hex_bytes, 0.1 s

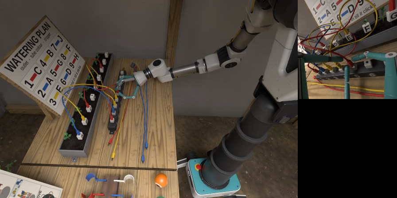R -195 720 673, -88 36 -32, 16 84 51, 27, tips 0 -20 168, 18 10 168, -17 9 167. Base. Camera 786, 0 76 66, 100 -1 0

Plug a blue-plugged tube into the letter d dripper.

80680A793800800800D89800800800800800800800800800800800800
